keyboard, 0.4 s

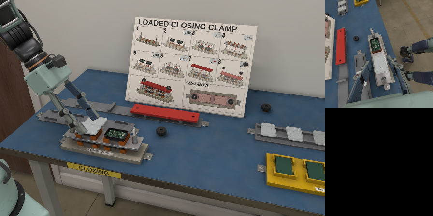R -213 457 650, 54 83 -15, -28 1 -96, 57. Base. Camera 549, 0 54 84, 100 0 0

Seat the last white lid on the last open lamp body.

> a2 r17 w47
